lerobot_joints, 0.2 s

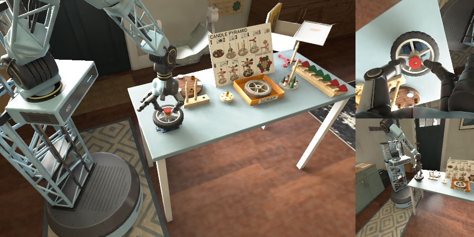R joints 29 40 50 130 -57 36 -114, 531 112 117, 0 -1 -100, -100 1 0, 45, tips 0 -35 175, 30 125 157, 0 33 178, -30 125 157. Torso joints 544. Base. Camera 696 -635 803, -11 70 -70, 99 13 -3
{"j1.pos": 28.8, "j2.pos": 39.9, "j3.pos": 50.3, "j4.pos": 130.1, "j5.pos": -57.2, "j6.pos": 36.4, "j7.pos": -113.9, "grip.pos": 29, "thumb_x.pos": 0.0, "thumb_y.pos": -35.1, "thumb_z.pos": 175.4, "index_x.pos": 30.3, "index_y.pos": 125.0, "index_z.pos": 156.5, "middle_x.pos": 0.0, "middle_y.pos": 32.9, "middle_z.pos": 177.8, "ring_x.pos": -30.3, "ring_y.pos": 125.1, "ring_z.pos": 156.5, "t1.pos": 543.9, "forward.pos": 0.0, "left.pos": 0.0, "turn_left.pos": 0.0}

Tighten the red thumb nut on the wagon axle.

{"j1.pos": 32.1, "j2.pos": 42.9, "j3.pos": 54.8, "j4.pos": 130.2, "j5.pos": -61.7, "j6.pos": 39.6, "j7.pos": -133.7, "grip.pos": 28, "thumb_x.pos": 0.0, "thumb_y.pos": -34.1, "thumb_z.pos": 175.4, "index_x.pos": 30.3, "index_y.pos": 125.5, "index_z.pos": 156.0, "middle_x.pos": 0.0, "middle_y.pos": 30.9, "middle_z.pos": 177.8, "ring_x.pos": -30.3, "ring_y.pos": 125.5, "ring_z.pos": 156.8, "t1.pos": 544.0, "forward.pos": 0.2, "left.pos": 0.0, "turn_left.pos": 0.0}
